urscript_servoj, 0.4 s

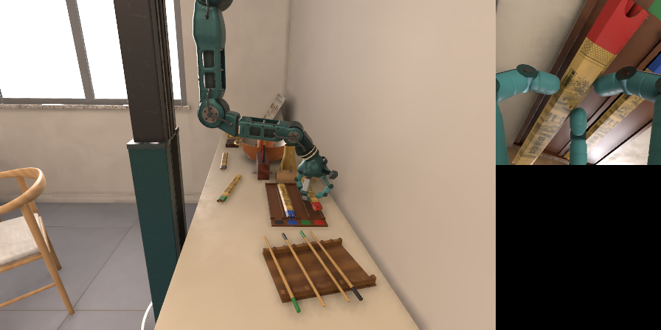R joints 13 -7 92 8 -45 168, 394 -63 36, 1 0 -100, -100 8 -1, 37, tips 0 -29 136, 22 13 135, -22 13 136. Torso joints 833. Base. Camera 107 -855 460, 8 93 -35, 100 -8 1
servoj([0.2307, -0.1299, 1.6132, 0.1360, -0.7882, 2.9277])
rq_move(191)
set_thumb([0.000, -0.029, 0.136])
set_index([0.022, 0.013, 0.135])
set_middle([-0.022, 0.013, 0.136])
set_torso([0.833])
set_base([0.000, 0.000, 0.0000])

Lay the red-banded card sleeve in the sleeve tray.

servoj([0.2303, -0.1167, 1.5193, 0.1483, -0.7083, 2.9111])
rq_move(216)
set_thumb([0.000, -0.025, 0.135])
set_index([0.020, 0.012, 0.134])
set_middle([-0.020, 0.012, 0.134])
set_base([0.000, 0.000, 0.0006])
